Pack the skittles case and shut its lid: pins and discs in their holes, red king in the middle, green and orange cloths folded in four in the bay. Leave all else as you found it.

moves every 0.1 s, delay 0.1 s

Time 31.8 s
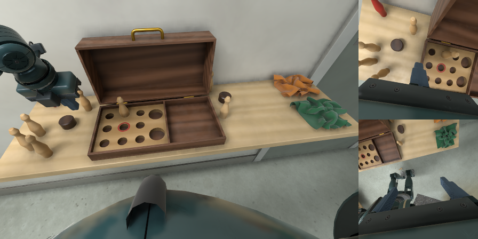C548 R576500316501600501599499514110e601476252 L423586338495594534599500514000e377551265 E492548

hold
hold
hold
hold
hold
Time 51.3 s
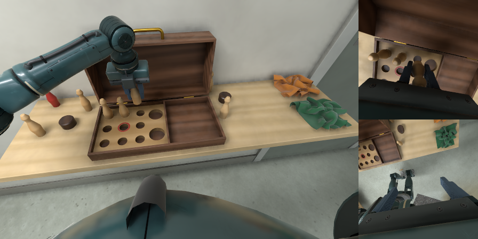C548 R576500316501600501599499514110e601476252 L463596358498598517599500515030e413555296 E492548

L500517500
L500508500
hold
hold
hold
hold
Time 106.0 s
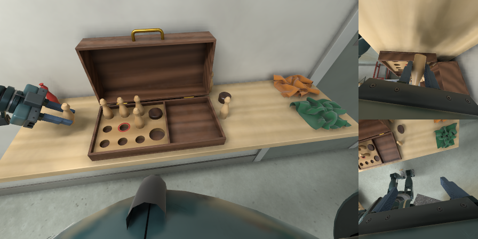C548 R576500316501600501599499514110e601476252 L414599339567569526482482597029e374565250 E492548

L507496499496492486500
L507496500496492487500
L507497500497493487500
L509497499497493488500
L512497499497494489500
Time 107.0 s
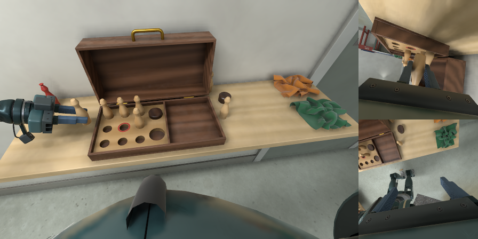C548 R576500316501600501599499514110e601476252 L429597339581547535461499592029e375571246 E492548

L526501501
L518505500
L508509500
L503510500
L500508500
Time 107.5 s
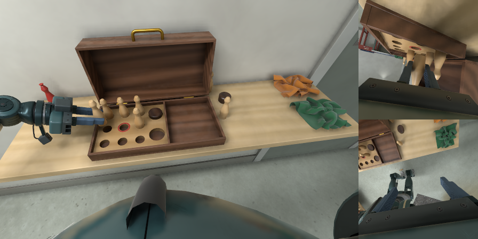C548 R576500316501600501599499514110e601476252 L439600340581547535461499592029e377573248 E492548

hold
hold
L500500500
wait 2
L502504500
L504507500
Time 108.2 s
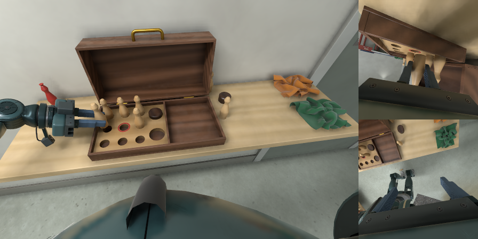C548 R576500316501600501599499514110e601476252 L439602340581547535461499592029e377574248 E492548

L503509500
L502509500
L501509500
L500509500
L500509500e500500501
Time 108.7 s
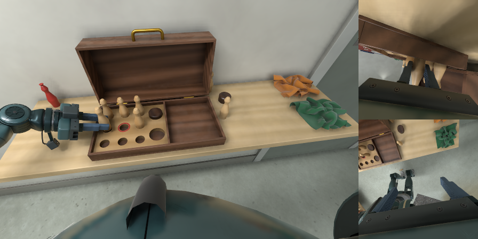C548 R576500316501600501599499514110e601476252 L440607340581547535461499592029e378576248 E492548

L500509500
hold
L500502500500500500510
hold
hold
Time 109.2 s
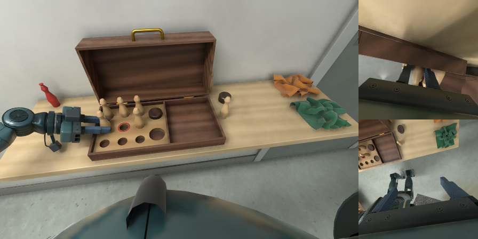C548 R576500316501600501599499514110e601476252 L440609340581547535461499592036e378576248 E492548

hold
hold
hold
hold
hold
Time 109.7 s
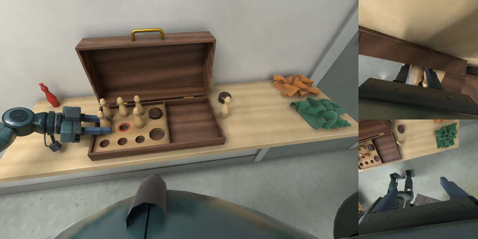C548 R576500316501600501599499514110e601476252 L440609340581547535461499592039e378576248 E492548

L496497498
L492494497
L488490495
L486488494
L483486493
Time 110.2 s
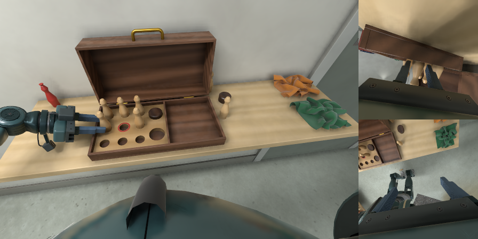C548 R576500316501600501599499514110e601476252 L435605338581547535461499592039e376573246 E492548

L484486493
L485485493501503502500
L486485492503507504500
L486483493505510506500
L486483493506511508500
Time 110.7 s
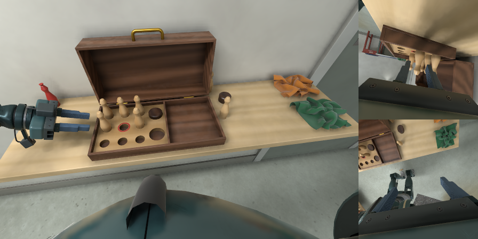C548 R576500316501600501599499514110e601476252 L427597334581550530469494595039e373568243 E492548

L487483492507512508500
L488483492507513508500
L487483492506513508500
L487483493506512508500
L487483493507512508500
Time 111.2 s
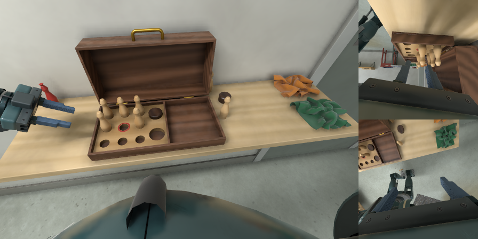C548 R576500316501600501599499514110e601476252 L421588330579559519492479598039e372563245 E492548

L487482492507513508500
L488483491506513508500
L489485490506512508500
L491488490506512507500
L493490491506513508500
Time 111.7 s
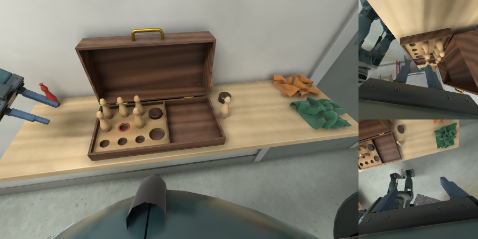C548 R576500316501600501599499514110e601476252 L415579325572568509518469593039e371559247 E492548

L495494494506513508500
L496496495507512508500
L496497495507512507500
L496496495507513508500
L496496495506513508500
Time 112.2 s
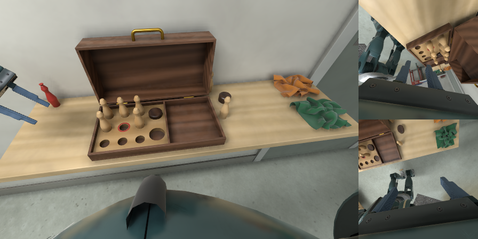C548 R576500316501600501599499514110e601476253 L412577322563578502544462582039e372557250 E492548

L496497495506512508500
L496497495506512508500
L496497495506512507500
L496497495507512507500
L497497495507513508500
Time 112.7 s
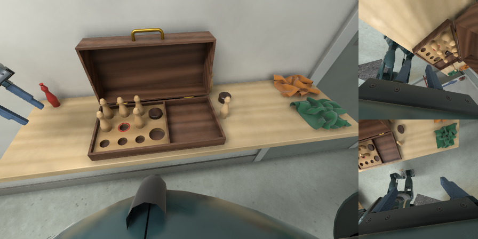C548 R576500316501600501599499514110e601476252 L410575319551586499566462565039e372555251 E492548

L496496495506513508500
L496497496506512508500
L496497495507512508500
L496497495507512508500
L496496495506512508500
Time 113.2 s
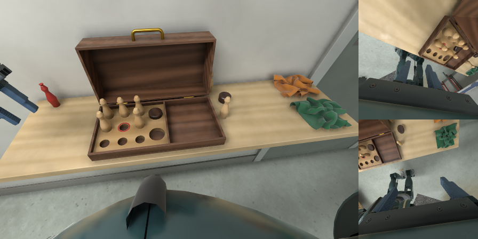C548 R576500316501600501599499514110e601476252 L408573316538593499584467544039e371554251 E492548

L497496495506512508500e497491496
L496496495507513508500e496488494
L496496495507513507500e497490495
L496497495506512507500e498493496
L496497496506512508500
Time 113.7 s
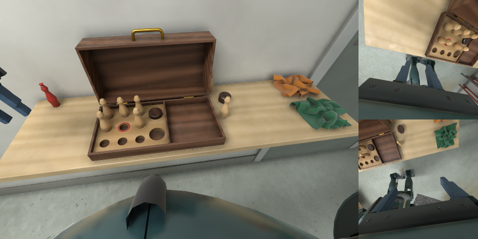C548 R576500316501600501599499514110e601476252 L406571314524597503595476520039e370549249 E492548

L496497496506512508500
L497496496506512507500
L497496496507512507500
L496496496507513508500
L496496496506513508500
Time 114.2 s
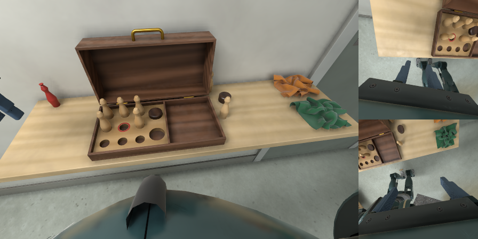C548 R576500316501600501599499514110e601476252 L404570312511599511599489495039e369548245 E492548

L497496496506512508500
L498496497505509506500
L498497498504507504500
hold
hold
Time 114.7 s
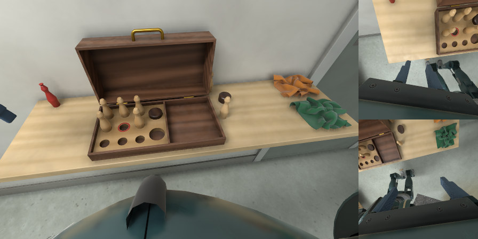C548 R576500316501600501599499514110e601476252 L403568310504598517598500480039e368546243 E492548

L500500500500500500500
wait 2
R499500500500500501500
R498501500500500502500
R496502501501501505500
R493503502502502507500e504502496
R490503502502502510500e504503495
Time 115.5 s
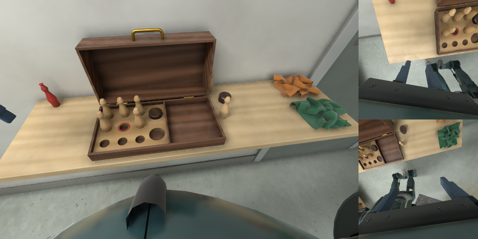C548 R574501317494600502599505513110e602477252 L403568310504598517598500480039e368546242 E492548

R488503502502503513500e506504494
R485502502502503516500e509506494
R483500503502504519500e511507493
R480498503502506522500e512509493
R478495504502507524500e512510491
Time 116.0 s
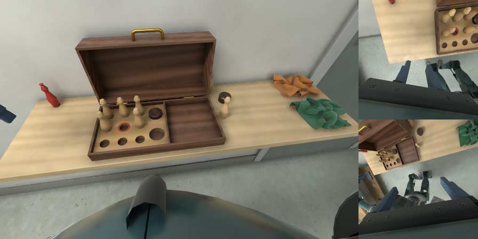C548 R566502318465593507594535507110e607480249 L403568310504598517598500480039e368546242 E492548

R476491503501508527500e513512491
R476485504500509530500e515513491 L500500500
R478480505498511533500e515514492
R480474507496512535500e516516492
R484468508493513538500e516518492
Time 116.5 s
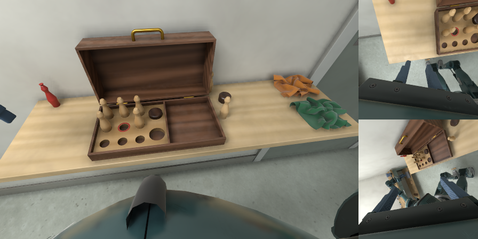C548 R554493320422561516561579491110e614487244 L403568310504598517598500480039e368546242 E492548

R490463509491513540500e516519493
R498460512488513542500e516521493
R506459515484513544500e516522495
R516460519480513545500e516524495
R525465523476512546500e516525497
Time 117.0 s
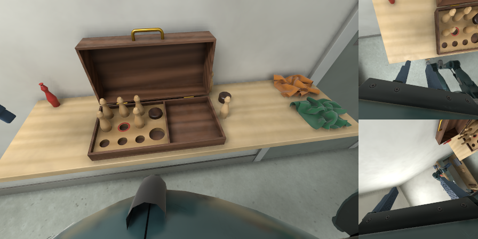C548 R554472327405497531484591461110e622498241 L403568310504598517598500480039e368546242 E492548

R533473527472510547500e515526498
R539484532468508547500e514527500
R541498536465506547500e513528502
R539514538462504546500e512528503
R533531539458500545500e511528505
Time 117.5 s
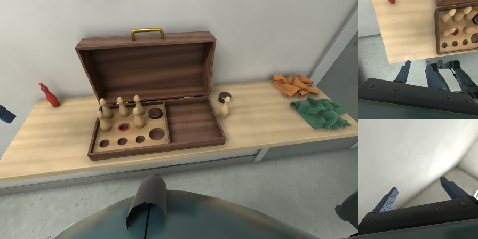C548 R574467344435454561427514433110e630512241 L403568310504598517598500480039e368546242 E492548

R523546538455497544500e509527508
R510560535452494542500e508528510
R496573528448492540500e507526511
R485578518447490536500e504524511
R477578507448490531500e503521512
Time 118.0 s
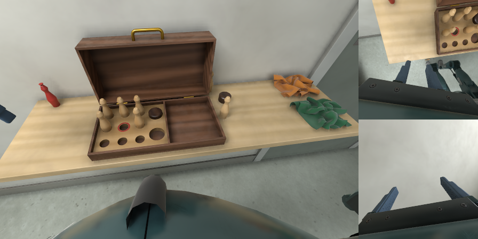C548 R577499360454483587463415463110e633525246 L403568310504598517598500480039e368546242 E492548

R475573499450490526500e502520514
R477566496454492520500e501521518
R479558497459493514500e499522524
R482552499464495508500
R483547501467496504500e495524534
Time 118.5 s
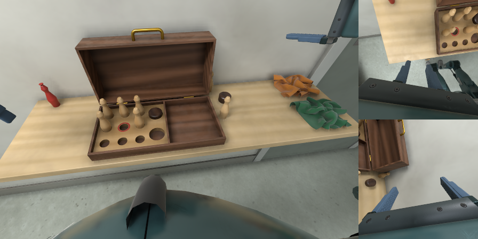C548 R566532360440532574496407537110e633537257 L403568310504598517598500480039e368546242 E492548

R484542502469497501500e491520537 Le499497499
R483538500471498498500e488516539
R483534498473498495500e486511538
R484531495474498493500e484506537
R485526493476499492500
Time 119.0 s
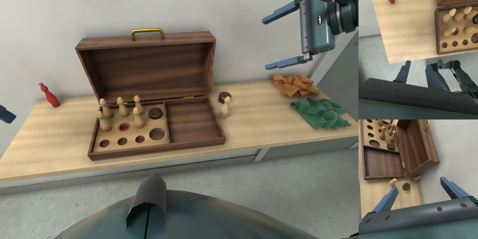C548 R557552360440566545492439578110e627544276 L403568310504598517598500480039e368546242 E492548

R487522492478500490500
R489517492480500489500
R491513491482501488500
R494509491484501487500
R496506491486501487500e482491523
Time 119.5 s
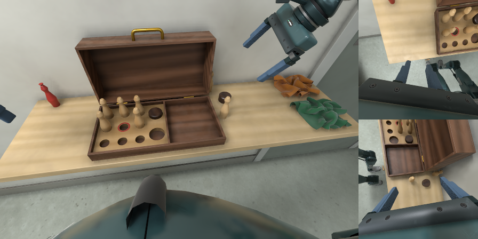C548 R552560355455588518484472595110e617544292 L403568310504598517598500480039e368546242 E492548

R497503492488502488500e484490519
R498501493490502488500e485490517
R499500494491502489500
R500498495493502490500
R500498496495502492500
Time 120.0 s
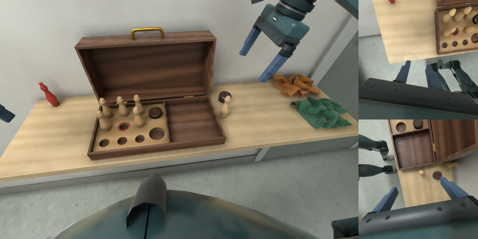C548 R551560352475597502484494599110e609539300 L403567310504598517598500480039e368546243 E492548

R501498496496501493500
R501498497497501495500
R500498499498501497500
R500499499499500498500
hold
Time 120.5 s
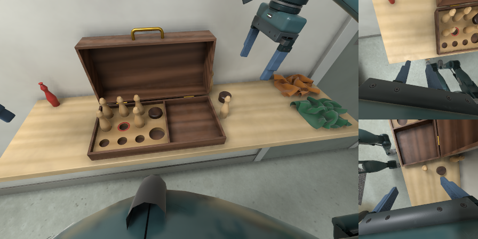C548 R551559351483598497486500599110e606537303 L403567310504598517598500480039e368546243 E492548

hold
hold
R499506502500500500460
R498511503500500500460e501499499
R496518504500500500460e502500499
R495521505500500500460e501503500
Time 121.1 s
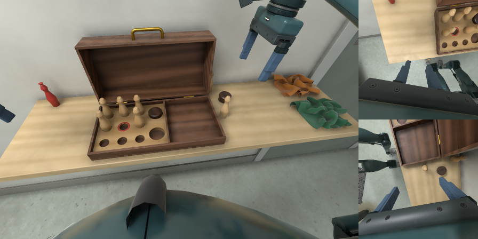C548 R550563351483599497485500599095e607538303 L403567310504598517598500480039e368546242 E492548

R494525506500500500460e499508501
R494525506500500500466e499508501
R494523506
R495522506
R495524505
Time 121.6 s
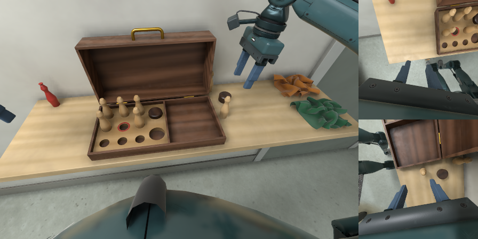C548 R547575354483599497485500599050e605542304 L403567310504598517598500480039e368546242 E492548

R494525505
R494524506
R494523506
R496519505
R497514503
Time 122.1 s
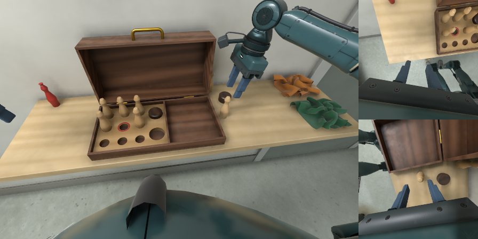C548 R544588357483599497485500599048e603547305 L403567310504598517598500480039e368546242 E492548

R498507501
hold
hold
R500505500
R500511501
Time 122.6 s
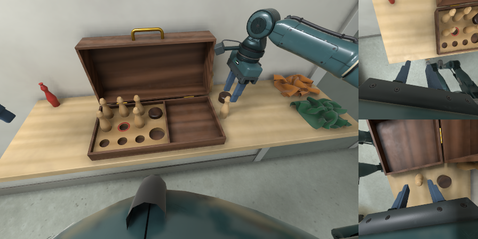C548 R543591358483599497485500599048e603548305 L403567310504598517598500480039e368546242 E492548

R500518500
R499522500500500501500
R498525500
R498525501
R499525500
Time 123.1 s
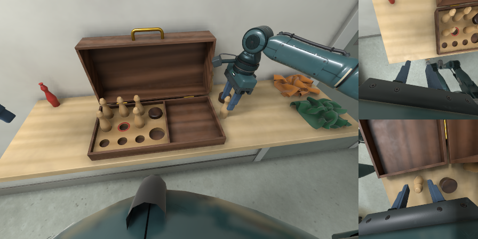C548 R543603358483598497485500599048e602552305 L403567310504598517598500480039e368546242 E492548

R499524500
R499519500
R499514500
R499507500
hold
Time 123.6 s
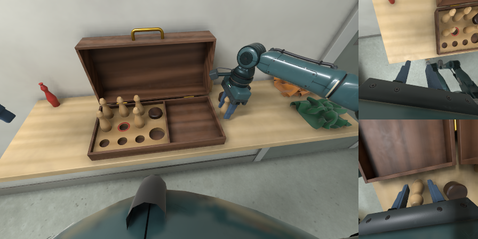C548 R543611358483598497485500599048e602556304 L403567310504598517598500480039e368546242 E492548

R500500500
R500500500500500500493
hold
R500500500500500500493
R500500500500500500493
R500500500500500500493
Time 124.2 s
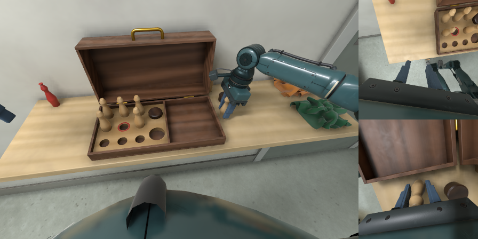C548 R542612358483598497485500599034e602556304 L403567310504598517598500480039e368546242 E492548

R500500500500500500493
hold
R500500500500500500493
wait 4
R500494500e501495500
R500487500e501491501
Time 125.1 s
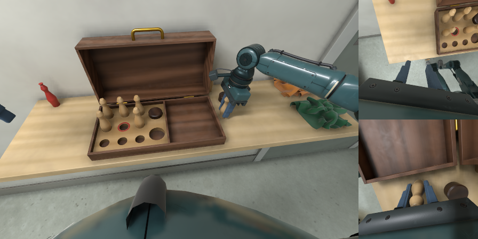C548 R542611358483598497485500599030e602556304 L403568310504598517598500480039e368546242 E492548

R500479500
R499475500
R495475499500501500500
R490479496500503500500
R479487492500507500500
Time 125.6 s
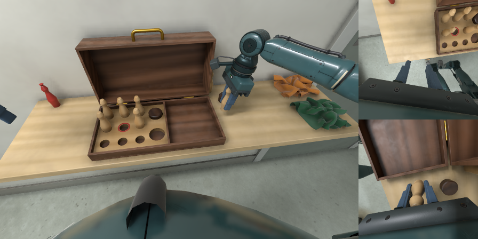C548 R541600358483598498487500599030e602552305 L403568310504598517598500480039e368546242 E492548

R470494489500511500500
R464498488500513500500
R463499487500513500500
R463500486500512500500e482499511
R463500486500512500500
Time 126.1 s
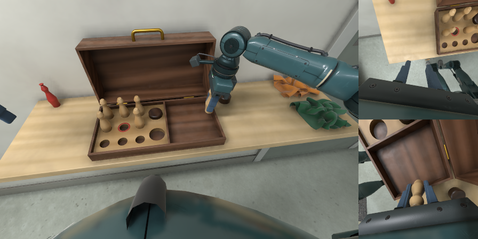C548 R523598351483598501509500600030e594552310 L403568310504598517598500480039e368546242 E492548

R463500486500513500500
R463500486500513500500
R463500487500513500500
R463500486500513500500
R463500486500513500500
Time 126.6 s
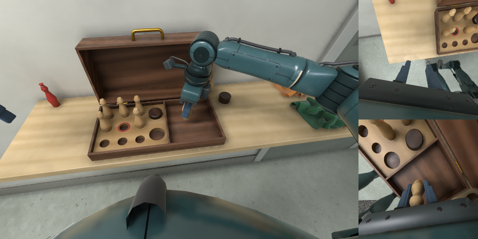C548 R503598344483598505532500595030e581553315 L403568310504598517598500480039e368546242 E492548

R463500486501513500500
R463500487501513500500
R463500487500512500500
R463499486500512500500e466497505
R464499486500513500500
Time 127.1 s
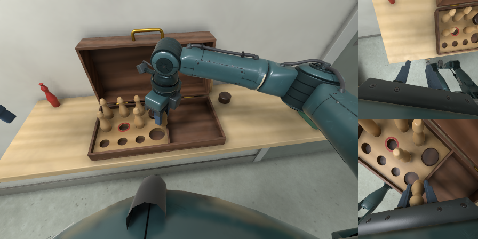C548 R483598337486599509553500585030e564554319 L403568310504598517598500480039e368546242 E492548

R464500487501513500500
R463500486500513501500
R463500486500513501500
R463500486500513500500
R465501487501512500500
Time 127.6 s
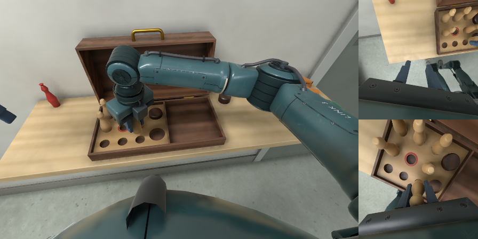C548 R464598329488599512572500570030e544554318 L403568310504598517598500480039e368546242 E492548

R469503488501511500500
R481507493
R493510497
R499508500500500501500
hold
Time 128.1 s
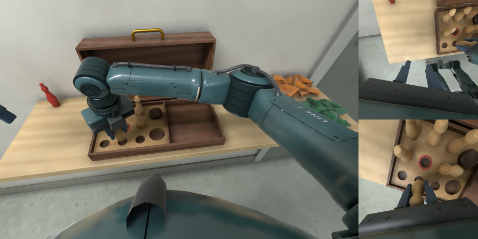C548 R455602326489598514578500562030e535555316 L403568310504598517598500480039e368546242 E492548

hold
hold
R501504501
R500508501
R500510500e500501500
R500509500
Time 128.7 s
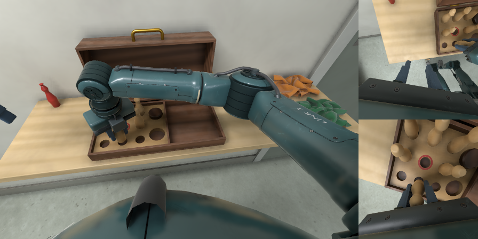C548 R455604326489598513578500562030e535556316 L403568310504598517598500480039e368546242 E492548

R500508501
R500509500
R500509500
R501509499
R501506499
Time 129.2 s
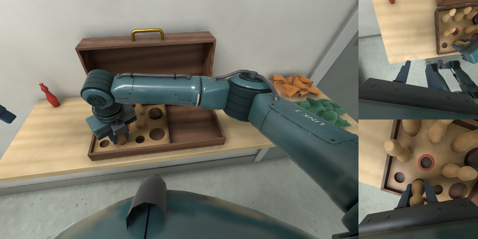C548 R455609326489598514578500562030e536558315 L403568310504598517598500480039e368546242 E492548

R500503499500500499510
hold
hold
hold
R500499500
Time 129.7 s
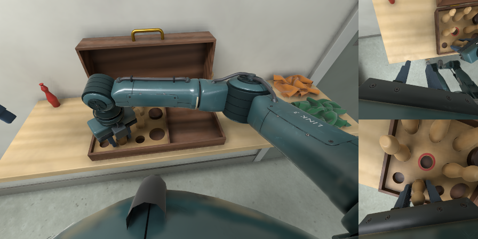C548 R455610326490598514578499562040e535558315 L403568310504598517598500480039e368546242 E492548

hold
hold
hold
hold
R500493500
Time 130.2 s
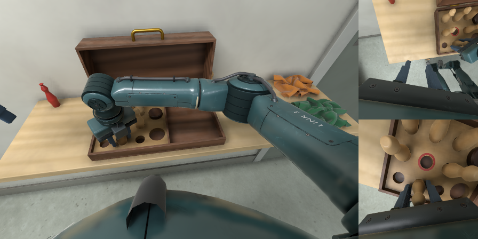C548 R455610326489598514578500562040e535558315 L403568310504598517598500480039e368546242 E492548

R500485500
R500475501
R500468501
R500465500
R501466500500500500524
